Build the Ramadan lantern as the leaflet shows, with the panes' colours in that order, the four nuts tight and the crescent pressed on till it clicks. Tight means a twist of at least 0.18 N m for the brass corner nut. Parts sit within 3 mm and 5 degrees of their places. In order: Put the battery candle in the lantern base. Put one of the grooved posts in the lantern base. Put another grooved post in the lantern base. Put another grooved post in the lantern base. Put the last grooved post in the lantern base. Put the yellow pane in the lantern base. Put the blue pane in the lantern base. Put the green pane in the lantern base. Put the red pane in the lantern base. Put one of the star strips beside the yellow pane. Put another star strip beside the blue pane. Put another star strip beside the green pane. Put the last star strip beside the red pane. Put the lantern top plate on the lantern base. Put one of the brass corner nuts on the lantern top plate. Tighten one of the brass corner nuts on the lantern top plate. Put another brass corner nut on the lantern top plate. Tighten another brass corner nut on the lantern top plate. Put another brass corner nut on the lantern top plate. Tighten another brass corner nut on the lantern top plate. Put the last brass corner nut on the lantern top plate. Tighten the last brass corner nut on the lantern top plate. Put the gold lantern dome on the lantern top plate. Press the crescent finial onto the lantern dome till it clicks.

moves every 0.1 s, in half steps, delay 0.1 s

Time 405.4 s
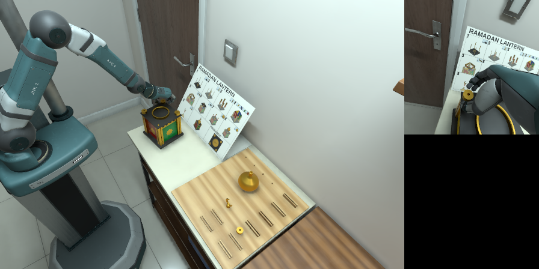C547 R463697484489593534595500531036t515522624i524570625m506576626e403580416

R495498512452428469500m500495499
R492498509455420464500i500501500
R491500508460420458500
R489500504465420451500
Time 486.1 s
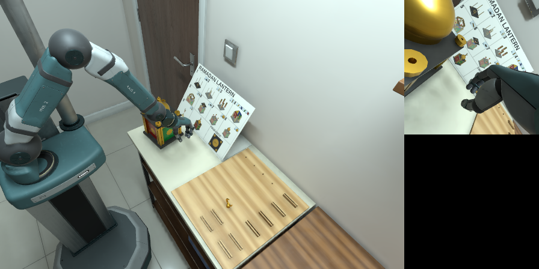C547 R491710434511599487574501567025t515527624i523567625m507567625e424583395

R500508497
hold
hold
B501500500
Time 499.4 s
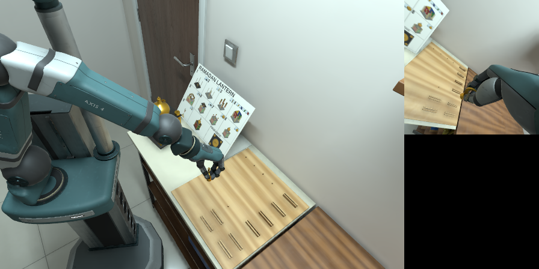C547 R514662353504598483597500525000t515540625i523555625m506554625e410563350

R500500503 B501500501
B502500512
B504500524
B506500534
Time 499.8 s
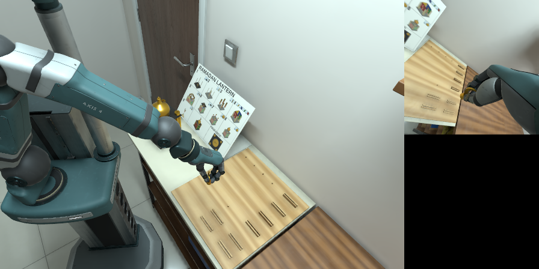C547 R514662352504598483597500524000t515540625i523555625m506554625e410563349

R499500502 B508500544
B509500552
B510501561
B511501568
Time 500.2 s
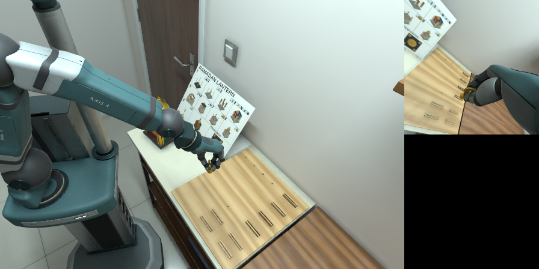C547 R515662364506598484594500535000t515540625i523555625m506554625e412563349

B513501574
B514501578
R500498500 B514501582
B514501584
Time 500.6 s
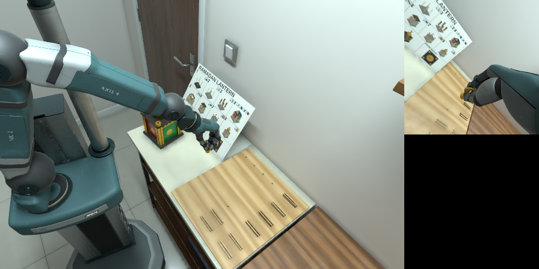C547 R513662386509598485585500553000t515540625i523555625m506554625e415563350

R499500504 B515501586
R499500502 B515501586
B515501584
B514501581
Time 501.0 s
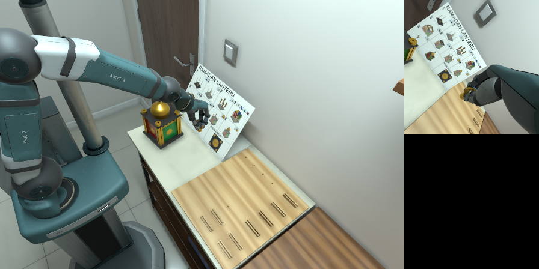C547 R506662410512598488569500572000t515540625i523555625m506554625e419563352

B513501576
B512501571
R500500500 B512501564
B510501557
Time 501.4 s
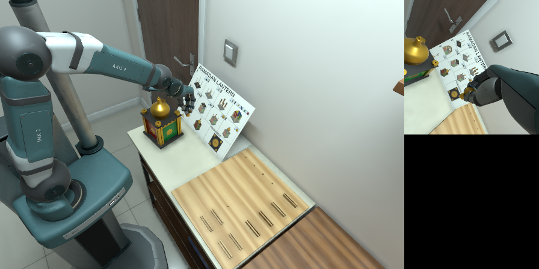C547 R494662430515598491552500586000t515540625i523555625m506554625e422563354

R501500498 B508501547
B506501538
B505500528
B503500518
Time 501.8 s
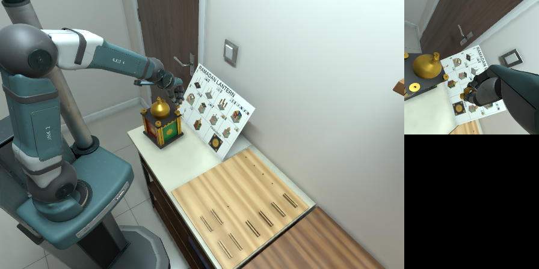C547 R484662441516598493539500592000t515540625i523555625m506554625e424563356

B502500508
R501498498
hold
hold
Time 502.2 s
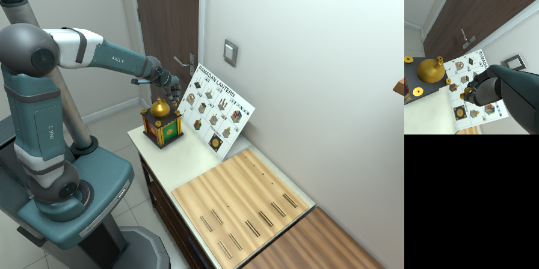C547 R482662443516598493536500593000t515540625i523555625m506554625e424563356

hold
R496484505
R488472511501496498500
R470476529504492498500
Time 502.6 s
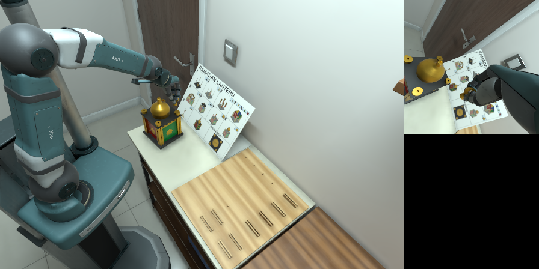C547 R482661444516598493536500593000t515540625i523555625m506554625e424563356

R448492548506488500500
R436506561506484500500
R433512569507482498500
R434516564507484498500
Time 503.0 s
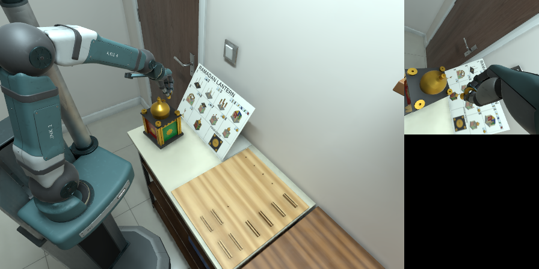C547 R473658452517598498529497596000t515540625i523555625m506554625e422563357

R440520554508486499500
R459528536
R479532519
R492522506
